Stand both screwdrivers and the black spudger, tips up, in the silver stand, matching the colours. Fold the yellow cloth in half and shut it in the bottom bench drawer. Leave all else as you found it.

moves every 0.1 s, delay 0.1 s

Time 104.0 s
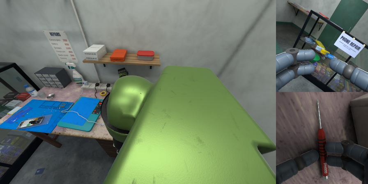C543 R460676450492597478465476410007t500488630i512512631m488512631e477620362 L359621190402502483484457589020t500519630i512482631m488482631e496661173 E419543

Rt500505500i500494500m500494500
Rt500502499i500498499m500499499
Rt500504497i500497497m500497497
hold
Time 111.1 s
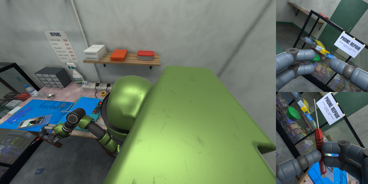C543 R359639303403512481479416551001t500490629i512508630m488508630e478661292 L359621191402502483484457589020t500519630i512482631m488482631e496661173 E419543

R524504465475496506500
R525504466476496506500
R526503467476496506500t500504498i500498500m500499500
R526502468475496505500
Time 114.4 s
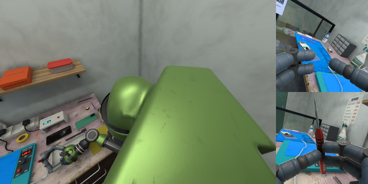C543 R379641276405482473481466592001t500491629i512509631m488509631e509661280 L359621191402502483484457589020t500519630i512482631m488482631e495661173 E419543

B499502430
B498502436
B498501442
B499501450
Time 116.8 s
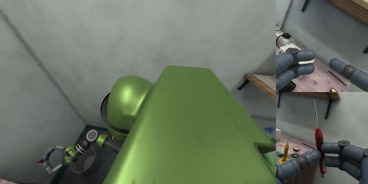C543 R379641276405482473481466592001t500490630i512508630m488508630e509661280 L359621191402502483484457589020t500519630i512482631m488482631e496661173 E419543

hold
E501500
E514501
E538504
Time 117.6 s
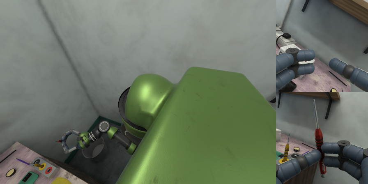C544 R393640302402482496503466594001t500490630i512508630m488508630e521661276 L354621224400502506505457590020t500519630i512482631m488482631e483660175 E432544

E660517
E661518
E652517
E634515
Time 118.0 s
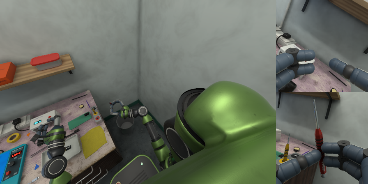C548 R459639351419482556559466573001t500490630i512508630m488508630e544659253 L380619313424502565558457569020t500519630i512482631m488482631e453659196 E470548

E608512
E575508
hold
hold
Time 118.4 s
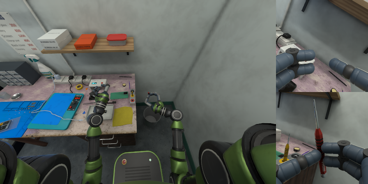C551 R522638355457482588587466536001t500490630i512508630m488508630e550658228 L435618360465502594584457532020t500519630i512482631m488482631e442658222 E499551

Rt500504497i500498500m500499500
hold
hold
hold
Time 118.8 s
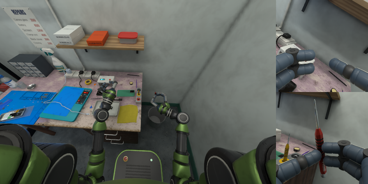C552 R530638353463482591589466530001t500491629i512509631m488509631e549658225 L443618363471502596586457527020t500519630i512482631m488482631e442658226 E502552

hold
R494496507499498501500
R486492514497496502500
R472486519494494505500
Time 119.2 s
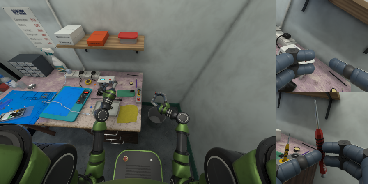C552 R530637353462482591589466530001t500491629i512509631m488509631e550658225 L443618364472502596586457527020t500519630i512482631m488482631e442658226 E502552

R460483517491494507500
R450484505489495511500
R445489493487497513500
R444502486486498513500
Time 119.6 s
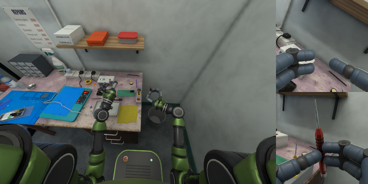C552 R519633359458487590589476538001t500491629i512509631m488509631e552659232 L443618363471502596586457527020t500519630i512482631m488482631e442658225 E502552

R447514486486499513500
R458526495488500510500
R470533505490500506500
R482531511493500503500t500503499i500497497m500497498
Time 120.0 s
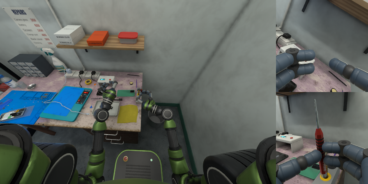C552 R502636356458495591591495541001t500491629i512509631m488509631e555659230 L443618364471502596586457527020t500519630i512482631m488482631e442658226 E502552

R489524512496500501500
R495514508498500500500
hold
R500502500
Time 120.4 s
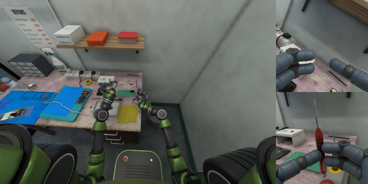C552 R497645359459499591591500541001t500490630i512508630m488508630e555659233 L443618363471502596586457527020t500519630i512482631m488482631e442658226 E502552

R500500499
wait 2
R501500499499500500500
R502502498497500500500
R504503498495500499500
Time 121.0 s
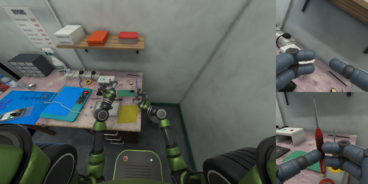C552 R497646360459500591591500541001t500490630i512508630m488508630e555659233 L443618363472502596586457527020t500519630i512482631m488482631e442658226 E502552

R504505498495500499500
R503505498496500499500
R501506498497500500500i500498500
R500506498498500500500
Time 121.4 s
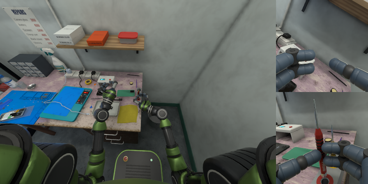C552 R498647359459505591591501541001t500490630i512508630m488508630e555659233 L443618364472502596586457527020t500519630i512482631m488482631e442658226 E502552

R500507499
R500507499
R500507499
R500507499
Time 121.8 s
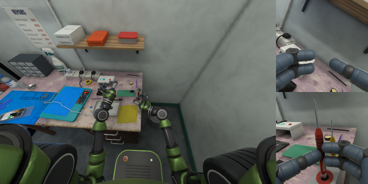C552 R498650359459507591591502541001t500490630i512508631m488508630e555659232 L443618364472502596586457527020t500519630i512482631m488482631e442658226 E502552

R500506499
R500506499
R500506499
R500506499
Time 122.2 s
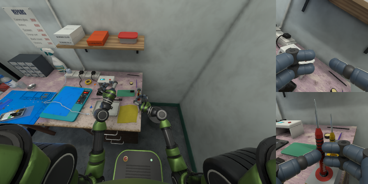C552 R498652359459507591591502541001t500491630i512508631m488509630e555659232 L443618364472502596586457527020t500519630i512482631m488482631e442658226 E502552

R500506499
R500506499
R500507499
R500507499
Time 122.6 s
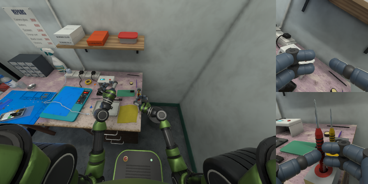C552 R498654359459507591591502541001t500491630i512508631m488509630e555659232 L443618364472502596586457527020t500519630i512482631m488482631e442658226 E502552

R500507499
R500506499
R500504499
hold
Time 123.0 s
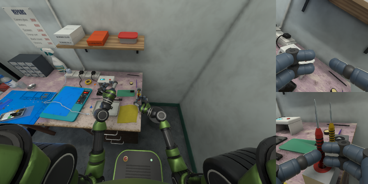C552 R498657359459507591591502541001t500491630i512508631m488509630e555659231 L443618364471502596586457527020t500519630i512482631m488482631e442658226 E502552

hold
hold
Rt500503498m500499500 L488502501497498497500
Rt500501499i500499499 L474504503494496494500
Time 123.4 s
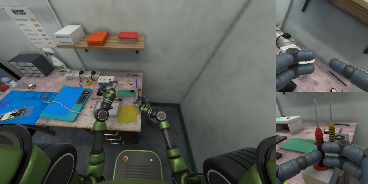C552 R498657359459507591591502541001t500491630i512508631m488509630e555659231 L443618364471502596586457527020t500519630i512482631m488482631e442658226 E502552

Rt500499500i500501500m500501500 L456507505491494490500
Rt500498500i500502500m500502500 L443510505488492487500
R502499496t500496500i500504500m500504500 L436513502486490485500
R503498492t500491500i500509500m500509500 L433514499485489484500
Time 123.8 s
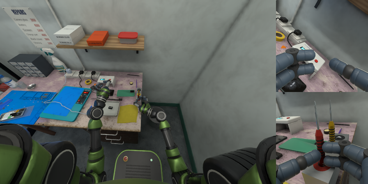C552 R498657359459507591591502541003t500489629i512510631m488510631e555659231 L429621365467516593579451537020t500519630i512482631m488482631e444658229 E502552

R506496487 L434514496484488484500
R507493484 L435513494484487484500
R508491483 L437513492484487484500
R507488483 L439513491485487484500
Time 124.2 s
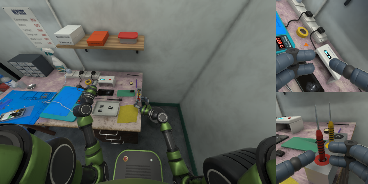C552 R500656355459507591591502541019t500481629i512517631m488518631e555659228 L408626364460538584564446555020t500519630i512482631m488482631e445659237 E502552

R507485484 L440513490485487485500
R507482485501501500500 L442513489485486485500
R508477486502501500500 L443512488485486485500
R508474487503502501500 L445511487485486485500
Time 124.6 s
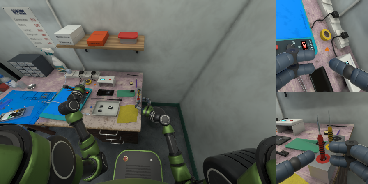C552 R502652350459507591591502541020t500481630i512518631m488518631e556658223 L388632361458558570545447572020t500519630i512482631m488482631e440659248 E502552

R508470489504503501500 L446510487485486485500
R507468490504504502500 L447510487485486485500
R506467492505504502500 L448509486485486485500
R505468493505504502500 L449509486485485485500
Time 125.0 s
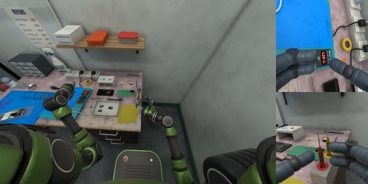C552 R505642347462503592593501538020t500481630i512518631m488518631e557657219 L370636356460575552524454585020t500519630i512482631m488482631e431658259 E502552

R504470495506504502500 L451508485485485485500
R504472496505503502500 L452507485485486486500
R503476497505503501500 L455506485486487486500
R503480497504502501500 L459505486487488487500
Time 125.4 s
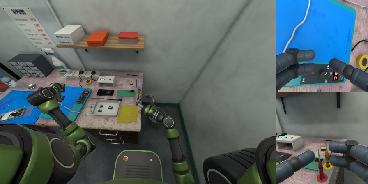C552 R506632345466497594594501534020t500481630i512518631m488518631e558656217 L355639351467589533503466594020t500519630i512482631m488482631e419653269 E502552

R502484497503502501500 L467504488490489490500
R503488498 L476502491492492492500
L487500494
hold
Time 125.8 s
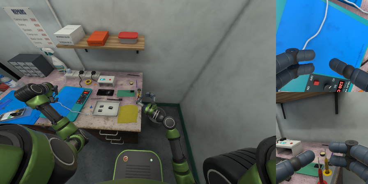C552 R507627345468494594595501532020t500481630i512518631m488518631e558656217 L344641348476595519489478597020t500519630i512482631m488482631e409648275 E502552

L499499498
R501499499
R501499499501500500500
hold
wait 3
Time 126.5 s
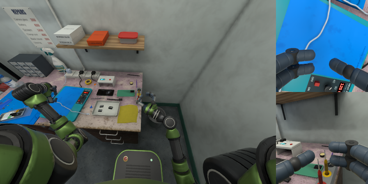C552 R507627345468493594595501532020t500481630i512518631m488518631e558656217 L343641347476596518488479597020t500519630i512482631m488482631e408647276 E502552

hold
R502500499
hold
hold
L502498499
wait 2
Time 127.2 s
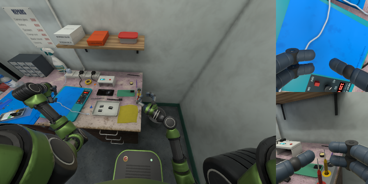C552 R507627345468493594595501532020t500481630i512518631m488518631e558656217 L343641347476596518488479597020t500519630i512482631m488482631e408647276 E502552

L501499499
B500498495
B501490483
B502479465
R504500499 B503469449
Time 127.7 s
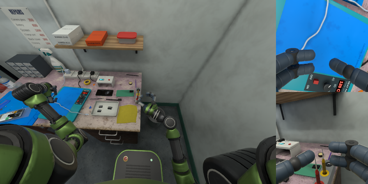C552 R508627345468493594595500532020t500481630i512518631m488518631e559656217 L344642347477596518488479597020t500519630i512482631m488482631e409647276 E502552

B503463438
B503460434
B502462437
B502467445
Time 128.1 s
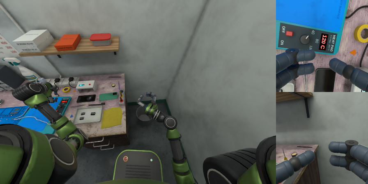C552 R507627345468493594595501532020t500481630i512518631m488518631e557656216 L344641347476595518488479597020t500519630i512482631m488482631e408647275 E502552

B502476458
B501487476
B501494488
B504491483
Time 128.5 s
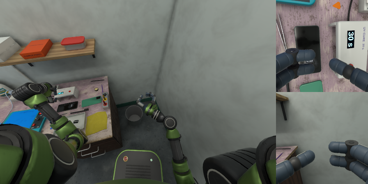C552 R506627345468493594595501533020t500481629i512518631m488518631e556656217 L343640347476595518488479597020t500519630i512482631m488482631e406647275 E502552

B509482466
B512472449
B515466439
B515463434
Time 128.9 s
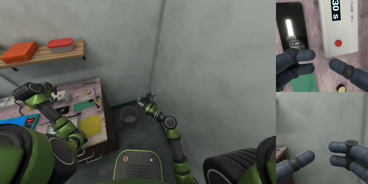C552 R508627345468493594595500532020t500481629i512518631m488518631e560656217 L345642347477596518488479597020t500519630i512482631m488482631e410647276 E502552

B515465436
B513469444
B510477457
B505487474
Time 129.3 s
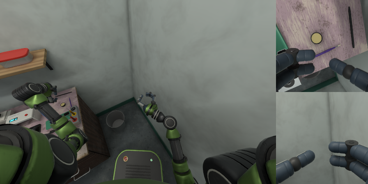C552 R507627344468493594595501532020t500481629i512518631m488518631e557656216 L343641347476595518488479597020t500519630i512482631m488482631e407647275 E502552

hold
hold
hold
hold
